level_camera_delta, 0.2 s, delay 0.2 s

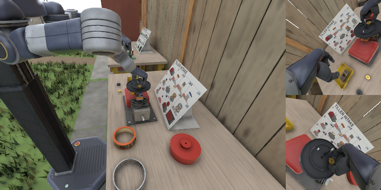R -15 387 672, -1 100 0, 91 1 42, 8, tips 14 31 123, 16 64 125, 7 43 68, -10 40 60, -21 39 54. L -126 283 994, 0 100 0, -98 0 22, 22, tips 15 -21 124, 16 -72 125, 6 -43 74, -10 -40 66, -21 -40 59. Base. Camera 606, 1 56 83, 100 -1 0

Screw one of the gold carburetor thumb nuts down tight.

R500498501500606500492t503509498i501489497m500500496r500501497l500501497 L500500501500500500499t500500500i500500500m500500500r500500500l500500500 B500500500
